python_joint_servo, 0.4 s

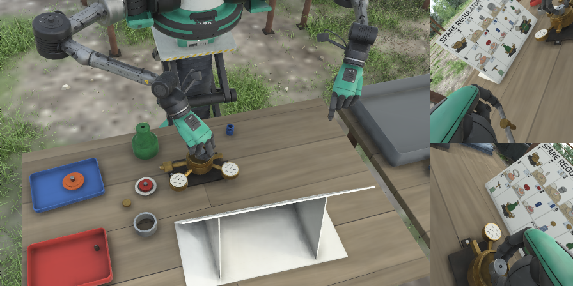R joints 107 56 -103 111 77 -49 28, 525 -124 93, -1 0 -100, 83 56 -1, 20, tips 14 30 124, 24 64 125, 6 65 125, -10 41 57, -22 42 51. L joints 74 78 -58 110 91 -63 -5, 505 289 141, -1 0 -100, -82 58 1, 43, tips 15 -8 125, 15 -85 125, 6 -45 63, -10 -43 56, -22 -42 51. Torso joints 230. Base. Camera 1217 -323 982, -61 21 -76, 29 96 4
right.servo_j([1.862, 0.974, -1.799, 1.945, 1.339, -0.852, 0.481])
right.gripper.move(0.020)
right.move_thumb(0.014, 0.030, 0.124)
right.move_index(0.024, 0.064, 0.125)
right.move_middle(0.006, 0.065, 0.125)
right.move_ring(-0.010, 0.041, 0.057)
right.move_little(-0.022, 0.042, 0.051)
left.servo_j([1.288, 1.357, -1.017, 1.921, 1.592, -1.095, -0.083])
left.gripper.move(0.043)
left.move_thumb(0.015, -0.008, 0.125)
left.move_index(0.015, -0.085, 0.125)
left.move_middle(0.006, -0.045, 0.063)
left.move_ring(-0.010, -0.043, 0.056)
left.move_little(-0.022, -0.042, 0.051)
torso.move(0.230)
base.move(0.000, 0.000, 0.000)

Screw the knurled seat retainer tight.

right.servo_j([1.878, 0.796, -1.801, 2.008, 0.982, -1.356, 1.533])
right.gripper.move(0.005)
right.move_thumb(0.016, 0.043, 0.120)
right.move_index(0.022, 0.054, 0.122)
right.move_middle(0.005, 0.055, 0.121)
right.move_ring(-0.011, 0.042, 0.056)
right.move_little(-0.021, 0.041, 0.052)
left.servo_j([1.292, 1.359, -1.013, 1.926, 1.593, -1.099, -0.080])
left.gripper.move(0.028)
left.move_thumb(0.016, -0.021, 0.124)
left.move_index(0.016, -0.073, 0.125)
left.move_ring(-0.011, -0.044, 0.055)
left.move_little(-0.021, -0.041, 0.051)
torso.move(0.229)
